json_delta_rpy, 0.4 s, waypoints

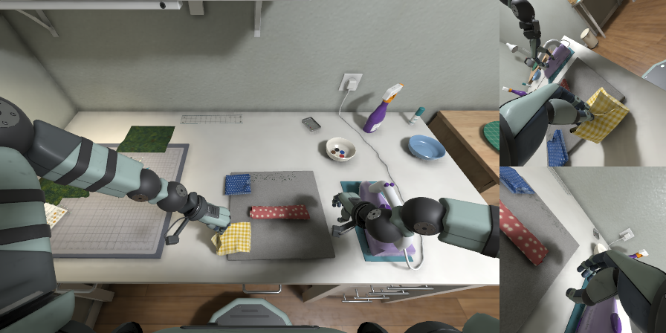R 411 -271 230, 8 0 -100, 100 0 8, 33, tips 12 16 104, 18 63 105, 3 62 105, -11 62 102. L 358 87 218, -1 2 -100, -3 100 2, 0, tips 12 -35 106, 19 -42 106, 3 -41 106, -11 -38 102. Base. Head 0 52. Camera 129 -1 817, 61 0 -79, 0 -100 0

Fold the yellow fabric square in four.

{"right": {"position": {"x": 0.1, "y": -0.1, "z": -0.1}, "grip": 0.42, "thumb": {"thumb_x": 0.2, "thumb_y": 0.5, "thumb_z": 0.0}, "index": {"index_x": 0.0, "index_y": 0.1, "index_z": 0.0}, "middle": {"middle_x": 0.0, "middle_y": 0.1, "middle_z": 0.0}, "ring": {"ring_x": 0.0, "ring_y": 0.1, "ring_z": 0.0}}, "left": {"position": {"x": 1.3, "y": -19.4, "z": -3.7}, "rotation": {"roll": 6.1, "pitch": 0.1, "yaw": 0.0}, "thumb": {"thumb_x": 2.0, "thumb_y": -18.8, "thumb_z": -6.9}, "index": {"index_x": -2.5, "index_y": 10.8, "index_z": -4.7}, "middle": {"middle_x": 0.7, "middle_y": 7.3, "middle_z": -3.9}, "ring": {"ring_x": 0.1, "ring_y": -0.2, "ring_z": -0.4}}}
